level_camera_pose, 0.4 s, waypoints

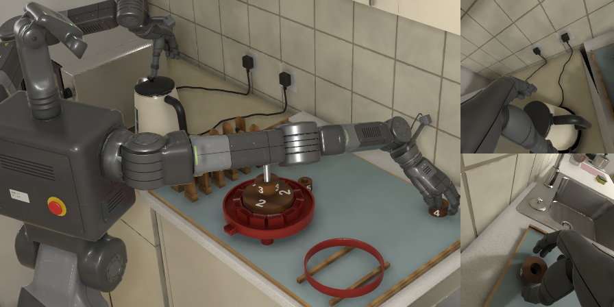R 442 1145 1531, 21 96 18, 64 0 -77, 60, tips 15 9 124, 24 84 125, 6 85 125, -10 40 66, -21 39 60. L -239 898 1897, 0 100 0, -45 0 -89, 96, tips 15 12 123, 21 -106 124, 4 -106 125, -13 -107 122, -28 -104 102. Base. Camera 1186, -4 53 84, 100 7 0
R610786633521596518564500423060t500500500i500500500m500500500r500500500l500500500 L440725724500600500455500411096t500500500i500500500m500500500r500500500l500500500 B500500500

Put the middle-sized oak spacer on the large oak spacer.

R611788633521596518564500423059m500499500r500501500l500501500
